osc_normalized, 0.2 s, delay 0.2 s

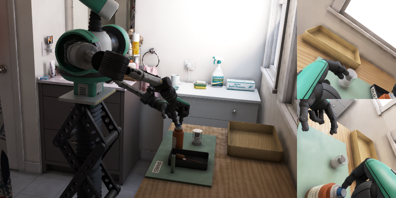R 442 -39 997, 18 -10 -98, 49 87 0, 9, tips 17 28 125, 16 58 126, 6 45 64, -10 43 56, -22 41 51. L 384 126 967, 40 -85 -33, -90 -43 0, 76, tips 15 -1 124, 24 -92 126, 7 -93 125, -10 -40 66, -22 -40 59. Base. Camera 657 -1541 1529, -23 94 -27, 97 25 4

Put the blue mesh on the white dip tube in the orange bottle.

[0.005, 0.008, 0.070, 0.004, 0.006, 0.000, 0.61, -0.004, -0.038, 0.000, -0.006, 0.056, -0.004, 0.000, -0.006, 0.025, 0.001, -0.008, 0.020, -0.001, -0.005, 0.009, 0.002, -0.004, -0.003, 0.000, 0.000, -0.007, -0.60, 0.000, 0.000, 0.000, 0.000, 0.000, 0.000, 0.000, 0.000, 0.000, 0.000, 0.000, 0.000, 0.000, 0.000, 0.000, 0.000, 0.000, 0.000]
